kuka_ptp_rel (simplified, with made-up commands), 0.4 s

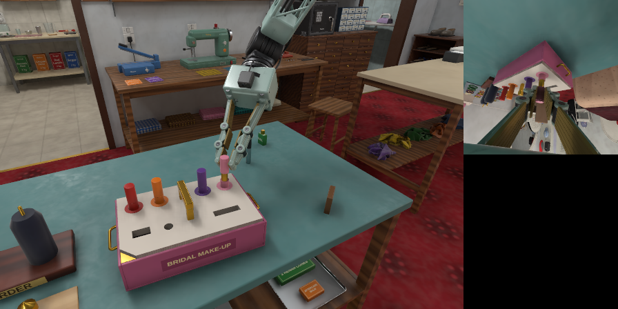R joints -18 63 82 52 71 -145, 718 488 148, -51 61 -61, -77 -63 1, 20. Torso joints 235. Camera 228 739 478, 76 -41 -50, -47 -88 0

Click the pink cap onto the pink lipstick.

PTP_REL {A1 -0.05, A2 0.75, A3 -0.26, A4 0.17, A5 -0.33, A6 -0.39}
GRIP(11.1)
